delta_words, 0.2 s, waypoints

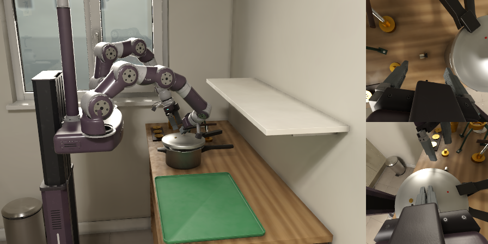R 4 564 1687, -42 65 64, 84 0 54, 7. L -29 590 1868, 37 92 -8, -20 0 -98, 94. Base. Camera 1601, 0 29 96, 100 0 0

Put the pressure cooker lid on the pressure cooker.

R left 1 down 2 near 2 tipaway 1 close 7 L right 0 B500500500
